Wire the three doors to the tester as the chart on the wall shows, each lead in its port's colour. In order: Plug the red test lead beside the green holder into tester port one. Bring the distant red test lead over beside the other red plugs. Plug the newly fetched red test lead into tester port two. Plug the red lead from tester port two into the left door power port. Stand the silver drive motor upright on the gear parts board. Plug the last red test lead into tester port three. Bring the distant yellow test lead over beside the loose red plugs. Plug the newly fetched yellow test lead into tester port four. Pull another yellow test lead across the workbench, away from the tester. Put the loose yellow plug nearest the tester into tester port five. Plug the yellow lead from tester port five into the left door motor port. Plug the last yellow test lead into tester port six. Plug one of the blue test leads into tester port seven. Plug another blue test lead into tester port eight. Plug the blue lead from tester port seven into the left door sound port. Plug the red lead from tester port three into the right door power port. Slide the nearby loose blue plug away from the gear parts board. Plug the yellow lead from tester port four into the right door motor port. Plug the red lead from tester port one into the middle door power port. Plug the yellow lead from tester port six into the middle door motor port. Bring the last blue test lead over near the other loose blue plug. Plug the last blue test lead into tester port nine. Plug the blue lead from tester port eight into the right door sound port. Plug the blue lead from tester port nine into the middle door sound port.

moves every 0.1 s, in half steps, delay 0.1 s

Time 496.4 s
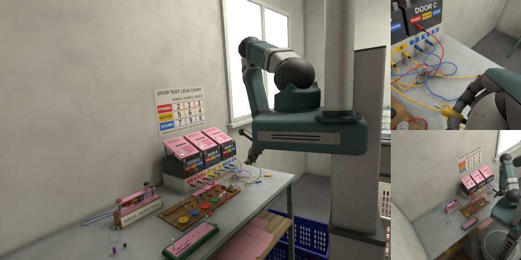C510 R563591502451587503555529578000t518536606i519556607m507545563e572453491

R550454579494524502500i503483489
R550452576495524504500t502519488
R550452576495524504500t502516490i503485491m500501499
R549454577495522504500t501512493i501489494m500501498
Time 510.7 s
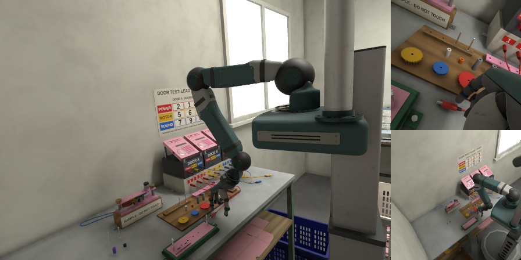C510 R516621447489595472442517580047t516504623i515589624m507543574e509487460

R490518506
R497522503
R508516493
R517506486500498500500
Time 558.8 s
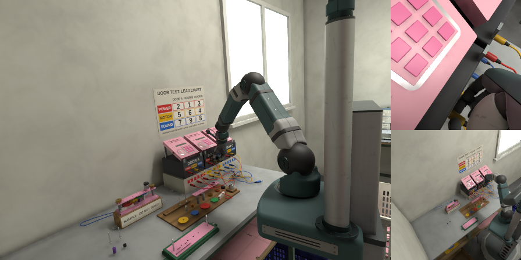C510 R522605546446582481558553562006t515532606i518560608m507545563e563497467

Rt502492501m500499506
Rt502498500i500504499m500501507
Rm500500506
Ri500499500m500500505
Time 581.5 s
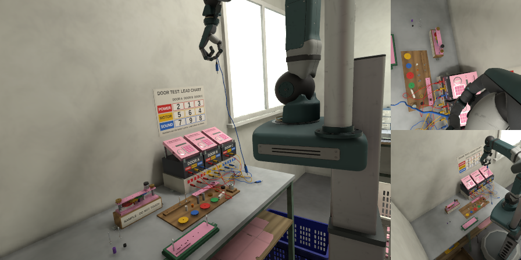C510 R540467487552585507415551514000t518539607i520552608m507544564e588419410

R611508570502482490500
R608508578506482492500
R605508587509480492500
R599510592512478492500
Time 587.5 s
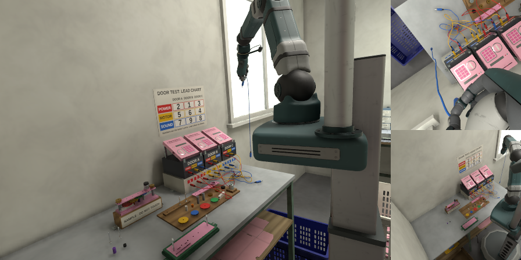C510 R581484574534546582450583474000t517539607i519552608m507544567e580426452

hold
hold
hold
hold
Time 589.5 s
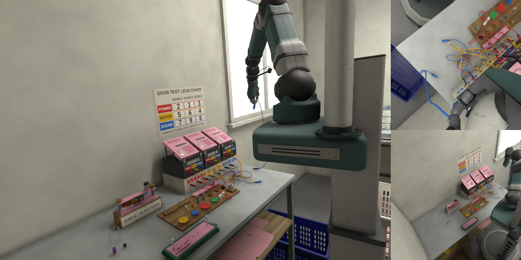C510 R597525557541568561447572456000t517539607i519552608m507544567e584430460

R554568461474510501500
R554572461476508503500
R552574460476508503500
R552574460476508503500
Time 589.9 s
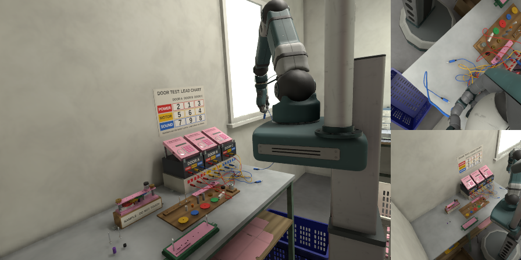C510 R608541548544578545443563447000t517539607i519552608m507544567e589434467

R550576459476506503500
R547576459477506504500
R537578454477506504500
R520580450478502506500
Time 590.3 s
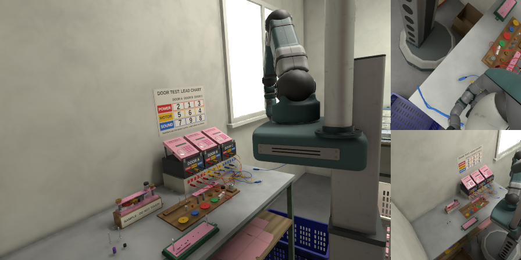C510 R617557539543585530439552440000t517539607i519552608m507544567e595442475

R495580446478496506500
R471576443481492506500
R453566443486488505500
R443562444487486503500
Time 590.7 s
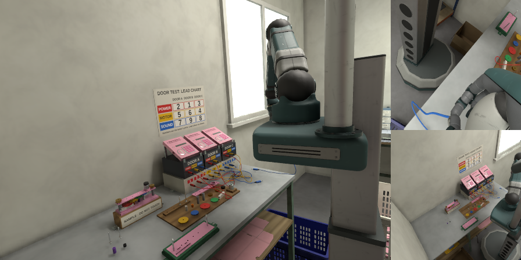C510 R610573527538590522442542430000t517539607i519552608m507544567e595447480

R440560443489484502500
R440560443489482502500
R440556446490480504500
R441554448491480502500
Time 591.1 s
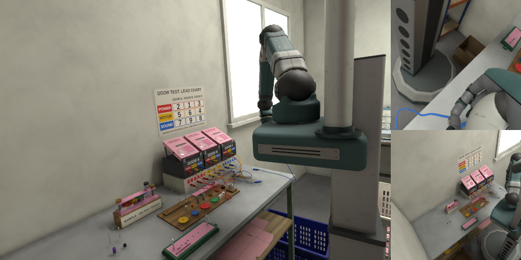C510 R598584516534592520450536421000t517539607i519552608m507544567e588451484

R441552451491480502500
R441550453491478502500
R439548455493476501500
R439546455493476501500t501504498i501497498
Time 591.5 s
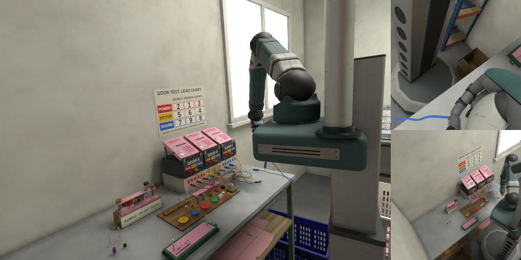C510 R585595506531593519463530412000t517539607i519552608m507544567e578457488

R439546455493474501500i501496498m500500499
R439546455494474500500m500500498
R443542459496474501500
R446538462496474501500
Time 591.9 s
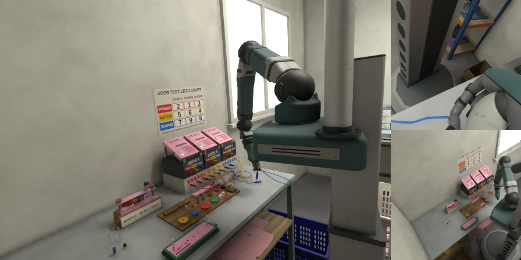C510 R569605496527594521482526405000t518539607i520552608m507544566e565463490

R447534464497474500500m500500499
R446530465498474501500
R446528465498474501500
R447528467497474500500
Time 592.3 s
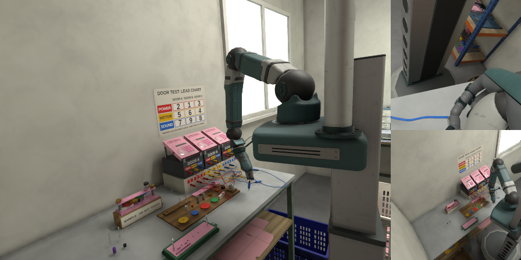C510 R559611489523594524499525403000t518539607i520552608m507544565e551469488

R452528470498476501500
R462530472498480501500
R487532476
R512534484500500500500
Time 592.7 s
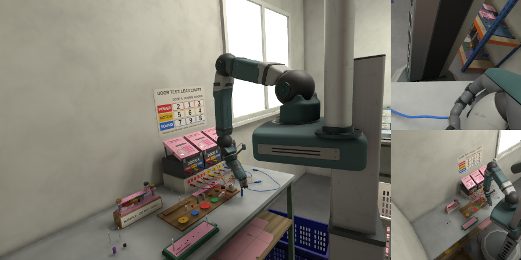C510 R551618483520594526512524404000t518539607i520551608m507544565e540475485

R528534489500506500500t500503498i500497498
R532534494500508500500i500498499m500500501
R529532493500508500500m500500502
R523530496500508500500
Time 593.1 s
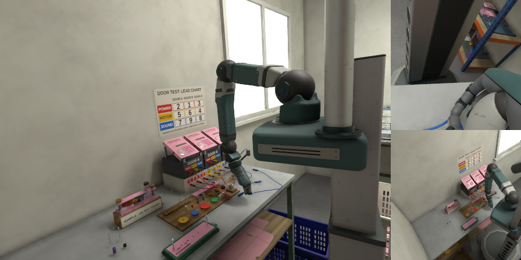C510 R556625481521595525507524403000t518539607i519552608m507544566e543481489

R520526496500506500500m500500502
R516524497500506500500
R511520498
R511516498500504500500
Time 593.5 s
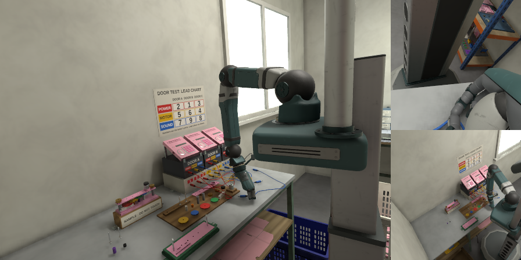C510 R560630480522595524503524403000t518539607i519552608m507544567e545486492

R507508499
hold
hold
hold
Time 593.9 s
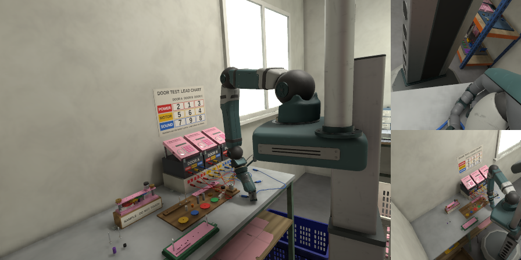C510 R561631480522595524502524403000t518539607i519552608m507544567e546487493

hold
hold
Rt500501499i500500499m499500502
Rt500494501i499508500
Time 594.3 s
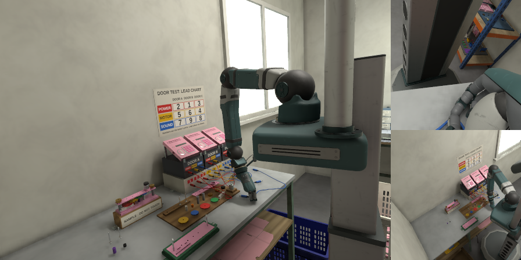C510 R561631480522595524502524403000t518539606i519552608m506544568e546487493

Rt500489500i499513499m499501504
Rt500489501i499513500
Ri499509500m500500502
Rt500497500i499506501m500500502
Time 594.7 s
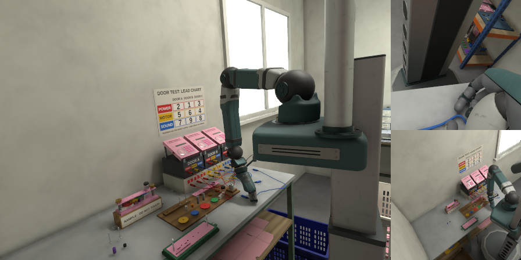C510 R561631480522595523502524403012t518528607i518565607m506545572e546487493

Rt500499499
hold
Ri499503501m500499501
hold
Rm500499501
hold
Rt500501500i500499500
R499490498t500502500
R500472500502502499500t500504499i500497499m500500497
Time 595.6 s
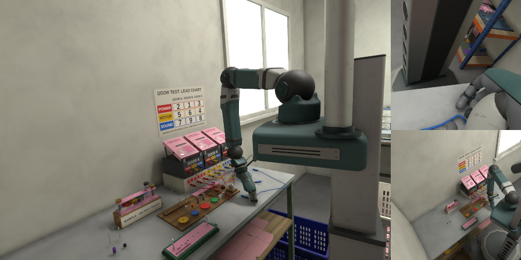C510 R561630480522595523502524403012t518528606i517567608m506543574e546486493

R504454507506512498500i500497499
R507442518514526495500t500499500i500499500m500500501
R513432534525550492500t500499500i500499500m500500502
R521426548533572490500t500498501i500500501
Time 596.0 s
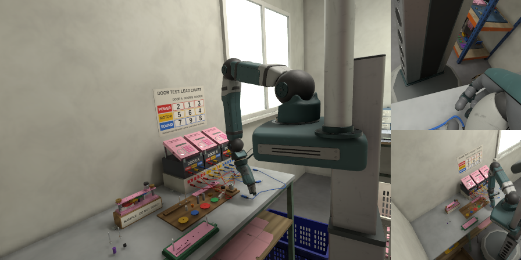C510 R563616486533590528478537410010t518530606i518565607m506543573e551474491

R526434554536584490500
R527450556533588492500m500500501
R527464556532590494500
R529472557529592496500
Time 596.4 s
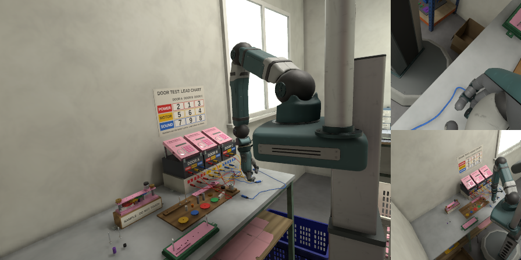C510 R570606497555581520434556451010t518529606i518565608m506543574e562461489

R530476553528592499500
R532478555528592502500
R532476555528590505500
R532476555528592508500
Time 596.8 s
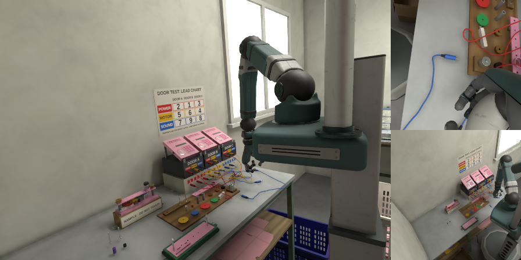C510 R576602506560580500420560505010t518529606i518565608m506543574e572457488

R534476555528592510500
R534480555527590513500
R530486559527590516500
R527496561524590519500
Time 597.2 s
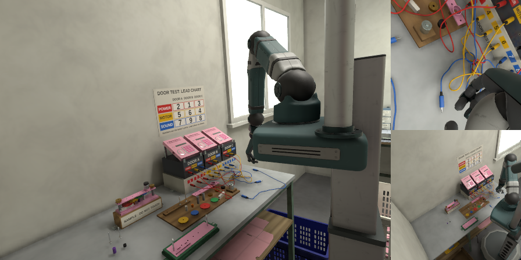C510 R582598518544587480439546565010t518529606i518565608m506543574e580454486

R522506565523590523500
R519514568522590526500
R516518571523588530500
R516520571523586533500
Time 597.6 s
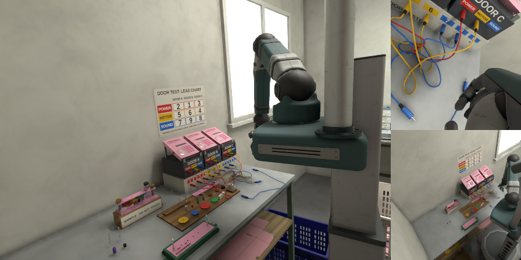C510 R585601534507597477494523597010t518529606i518565608m506543574e585458490

R515522569525584534500
R515524569529582539500
R511536562535576541500
R508552552544566541500
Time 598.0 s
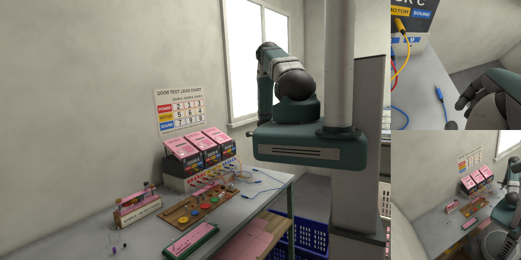C510 R587605547476597499540510591010t518529606i518565608m506543574e589468495

R503552537542550533500
R501542523534532524500
R501524510519516513500
hold
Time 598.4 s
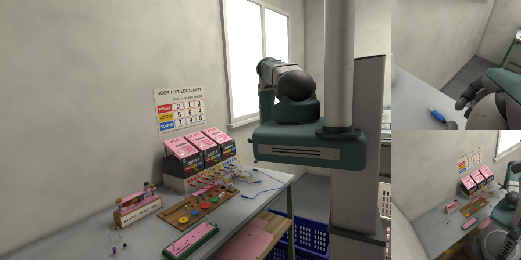C510 R587614554462588529561500579011t518529606i518565608m506543574e590482500

R500502500503500500500
hold
hold
hold
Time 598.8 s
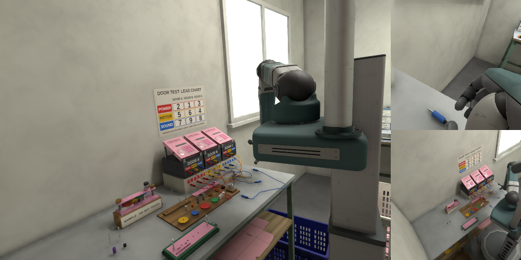C510 R587614554462588530561499579011t518529606i518565608m506543574e590482500

hold
hold
R499500498
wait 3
R503510503501504502500
R507522505504506505500
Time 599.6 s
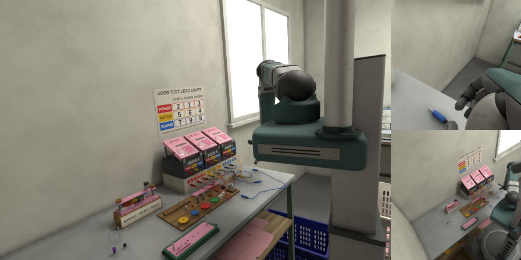C510 R587615554461587531562500578011t518529606i518565608m506543574e590483500

R511538509507510508500
R515546511507512508500
R515540511507510508500
R511528506505508506500
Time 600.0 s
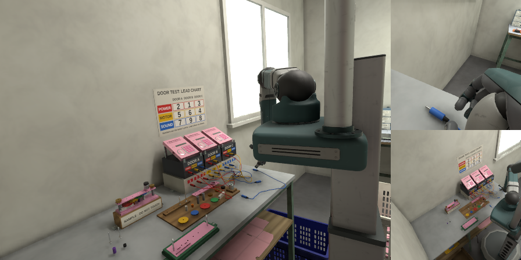C510 R589623556459584537567500574011t518529606i518565608m506543574e592493502

R505514503
hold
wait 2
R496506511
R490512522500498500500
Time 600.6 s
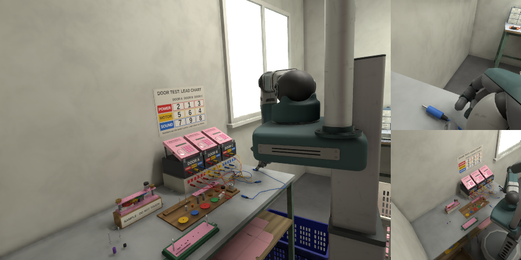C510 R590624557459583539569500573011t518529606i518565608m506543574e592496502

R484516533500496500500
R483518536500496500500
R488524526
R495528512500498500500
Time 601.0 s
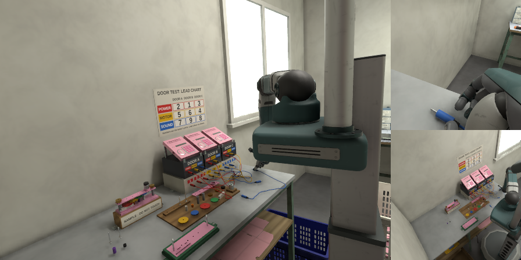C510 R586628564458582538567500574011t518529606i518565608m506543574e590501502

R500522503
R500512500
hold
hold
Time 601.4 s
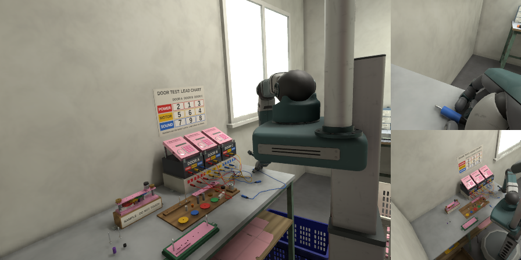C510 R586632565458582538566500575010t518529606i518565608m506543574e590504502

Rt499505500i500495500
R499504498
Ri500495500
R497504500t500502500i501495500
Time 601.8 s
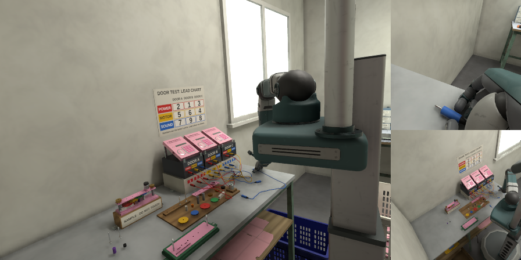C510 R586632565458582538566500575004t518533606i518561608m506543574e590504503

R497504500i501495500
R497504500t500498500
Rt500499500i500500499
Rt500502499i500499499m500500498
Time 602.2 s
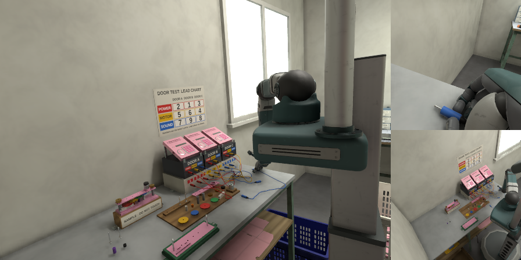C510 R586632565458582538566500575003t518533606i519557607m506543574e590504503

Rt500504498i500497498m500500497
Rm500500497
Rt500504499i501495499m500500497
R499502498i501495499m500500497
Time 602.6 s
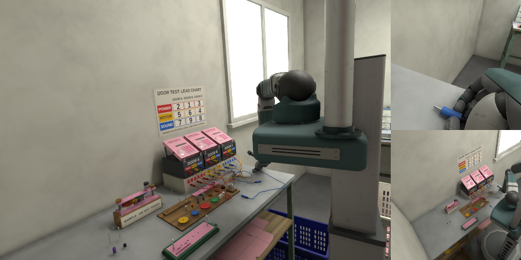C510 R586632565458582538566500575001t518535605i519557607m506543571e589505503

Rt501506498i501493497m500500497
Rt501512494i502488493m500500497
R499502498t502519489i503483488m500500497
R499492498m500500497
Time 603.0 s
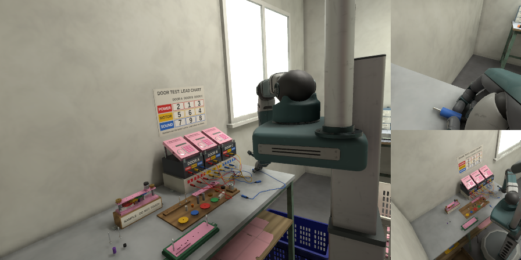C510 R586632565458582538566500575000t518535605i519556607m506543567e589504503

R494482500t503520489i504481488m500500497
R484476506495500504500t503518490i503482489
R469478511489502509500t502514492i502486491m500501498
R458478516486504512500t502510495i502489493m500501498
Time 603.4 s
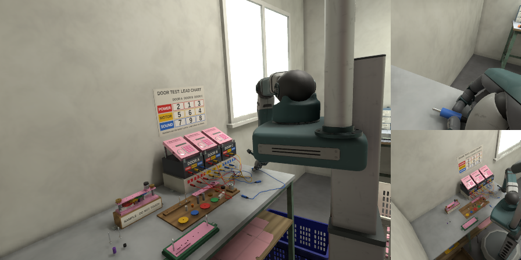C510 R582628566455582535567505575000t517536606i519556608m506544564e588500503

R452478518483504514500t502508496i502491494
R448478519483504514500i501491494m500501499
R450480519485504513500
R456488522488502508500
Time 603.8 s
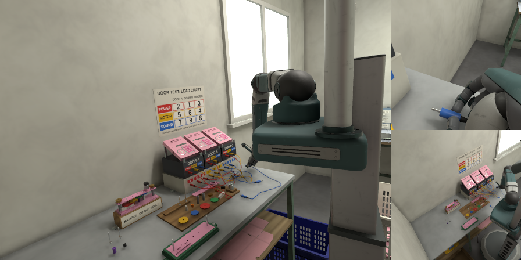C510 R573624569449581528568518571000t518535606i519556608m506545562e582494502

R463494524493500504500
R470500523497498503500
R479502518498498501500
R488502511500498500500
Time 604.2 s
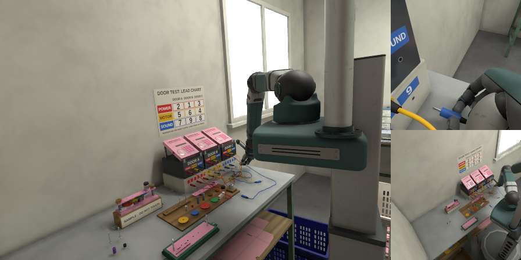C510 R566623574446581524567524571000t518535606i518556608m506545562e578495502

R495500504
hold
hold
R498500504496500501500
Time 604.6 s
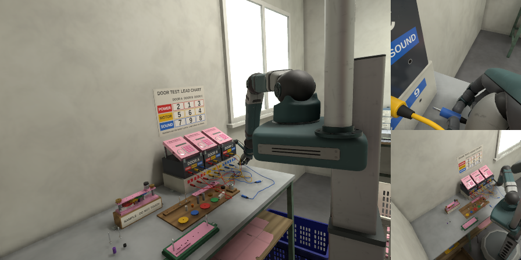C510 R565623574446581524566524571000t518535606i518556608m506545562e578496502

R495498507490502501500
R492498509483504502500
R492496512481504503500
R491498514486504502500
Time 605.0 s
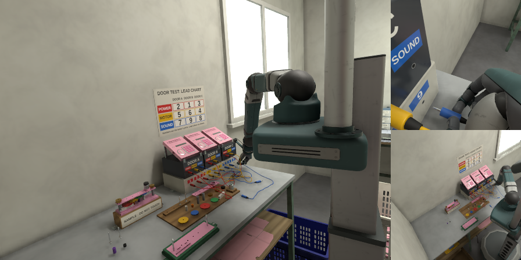C510 R563623576445582516568533566000t518535606i518556608m506545562e577496502

R489498512491502502500
R492500507496500501500
hold
hold
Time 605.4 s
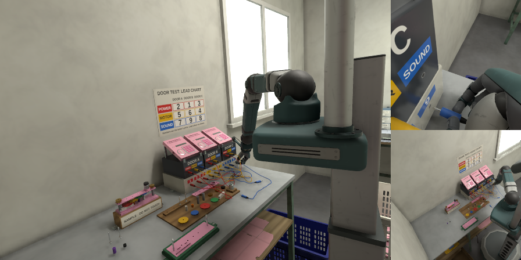C510 R562623577445582514568535565000t518535606i518556608m506545562e577496502

hold
R498498501497500500500
hold
R498498504497500500500
R497498505
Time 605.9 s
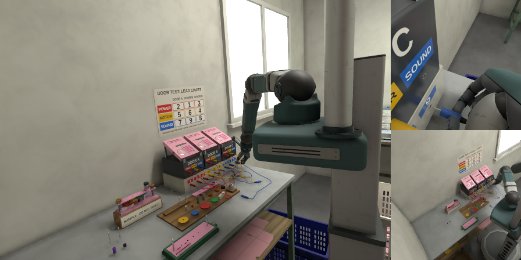C510 R562623578445582512568536564000t518535606i518556608m506545562e576496502

R494498505
R495500504
R495500504
R495500504498502501500
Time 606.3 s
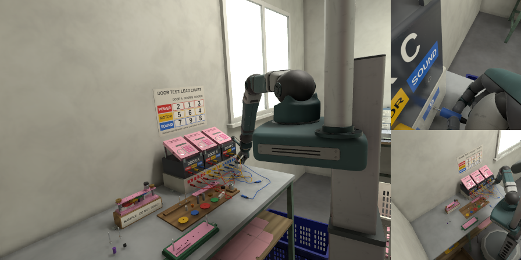C510 R561622579444582512568536564000t518535606i519556608m506545562e576497502

hold
R500500503500500500500t502511495i502489493
Rt503513494i503487492
Rt503515492i503485490
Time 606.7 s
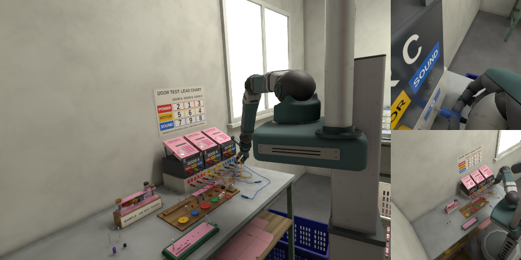C510 R561623579444582512568537564000t517535606i519556608m506545562e576497502

R498498501t503517491i502483488
Rt503518489i504483487
Rt503520488i504482486
hold
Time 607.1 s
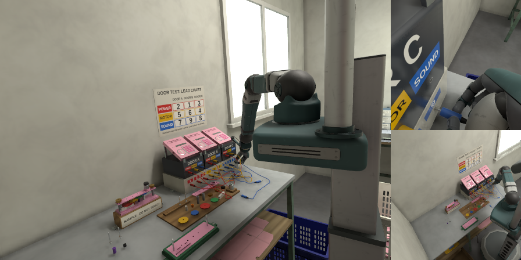C510 R561622579444582512568537564000t517536606i519556608m506545562e576497502

hold
hold
hold
hold
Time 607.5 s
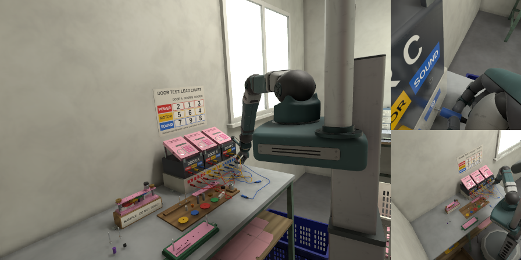C510 R561622579444582512568537564000t517536606i519556608m506545562e576497502

R495498507493500501500
R489496512486500499500
R486496515
R486500515500500500500
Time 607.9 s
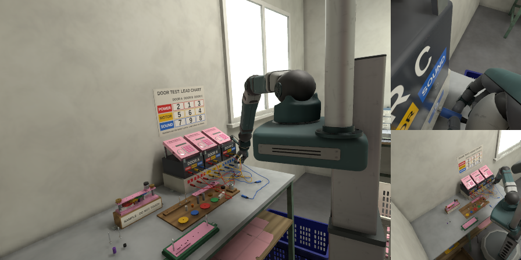C510 R560622580444583507568541561000t516536606i519556608m506545562e575498502

R485500516507500502500
R483502517510500502500
R488502513508500501500
R492500512508498501500
